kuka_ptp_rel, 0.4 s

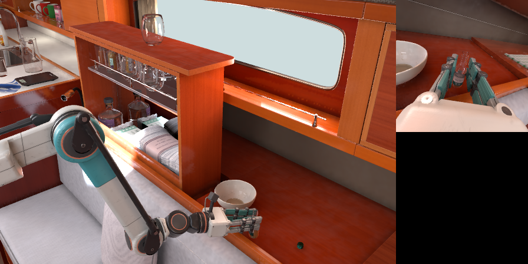R joints 57 79 159 -49 15 -130, 471 -778 75, 36 -92 -17, -93 -36 0, 28. Torso joints 245. Camera -475 -679 867, 89 7 -46, 8 -100 0

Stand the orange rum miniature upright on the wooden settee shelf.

PTP_REL {A1 -0.03, A2 0.85, A3 0.07, A4 0.01, A5 0.05, A6 -0.02}
GRIP(18.1)
